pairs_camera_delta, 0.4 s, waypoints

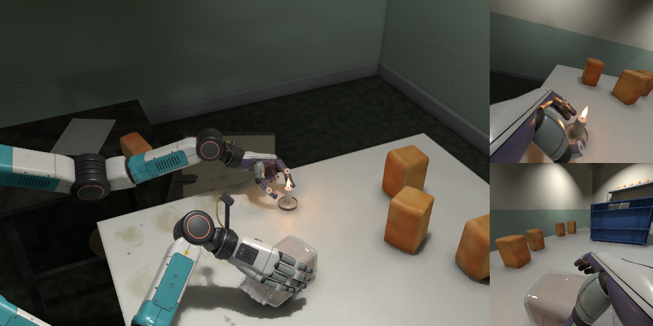R 87 213 1165, 57 31 76, 71 28 -65, 93, tips 15 -18 118, 21 112 114, 4 113 119, -12 113 115, -28 109 93. L 96 68 1403, 53 85 -9, -74 41 -53, 43, tips 15 -19 122, 24 -76 123, 7 -77 123, -9 -31 78, -18 -32 71. Camera 932, -2 -81 -59

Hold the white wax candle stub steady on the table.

R: position x=+0 y=+0 z=+0 thumb thumb_x=+0 thumb_y=+0 thumb_z=+0 index index_x=+0 index_y=-1 index_z=+0 middle middle_x=+0 middle_y=+0 middle_z=+0 ring ring_x=+0 ring_y=+1 ring_z=+0 little little_x=+0 little_y=+1 little_z=+1 | L: position x=+10 y=+6 z=-6 rotation rx=+0.1 ry=-0.1 rz=-0.1 thumb thumb_x=+0 thumb_y=+0 thumb_z=+0 index index_x=+0 index_y=+0 index_z=+0 middle middle_x=+0 middle_y=+0 middle_z=+0 ring ring_x=+0 ring_y=+0 ring_z=+0 little little_x=+1 little_y=+0 little_z=+0
